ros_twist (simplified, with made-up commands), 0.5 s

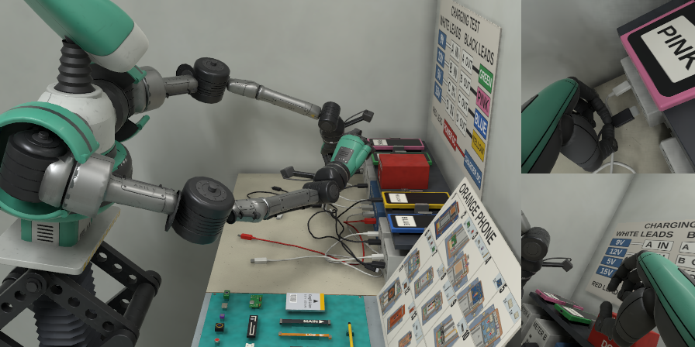R 616 300 188, 39 83 -40, 27 31 91, 7, tips 17 31 106, 18 63 107, 6 43 74, -10 40 66, -21 39 60. L 606 550 29, 25 -12 -96, 6 -99 14, 0, tips 17 -38 107, 19 -51 108, 7 -45 63, -10 -43 56, -22 -42 51. Base. Camera 503 -1185 714, -8 93 -36, 100 8 -2

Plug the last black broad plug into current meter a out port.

right_twist: {linear: {x: 0.000, y: 0.000, z: 0.000}, angular: {x: 0.00, y: 0.00, z: 0.00}}
right_gripper: {position: 0.007}
right_thumb: {thumb_x: 0.000, thumb_y: 0.000, thumb_z: 0.000}
right_index: {index_x: 0.000, index_y: 0.000, index_z: 0.000}
right_middle: {middle_x: 0.000, middle_y: 0.000, middle_z: 0.000}
right_ring: {ring_x: 0.000, ring_y: 0.000, ring_z: 0.000}
right_little: {little_x: 0.000, little_y: 0.000, little_z: 0.000}
left_twist: {linear: {x: 0.003, y: 0.003, z: -0.003}, angular: {x: 0.00, y: 0.00, z: 0.00}}
left_gripper: {position: 0.000}
left_thumb: {thumb_x: 0.000, thumb_y: 0.000, thumb_z: 0.000}
left_index: {index_x: 0.000, index_y: 0.000, index_z: 0.000}
left_middle: {middle_x: 0.000, middle_y: 0.000, middle_z: 0.000}
left_ring: {ring_x: 0.000, ring_y: 0.000, ring_z: 0.000}
left_little: {little_x: 0.000, little_y: 0.000, little_z: 0.000}
cmd_vel: {linear: {x: 0.000, y: 0.000}, angular: {z: 0.000}}
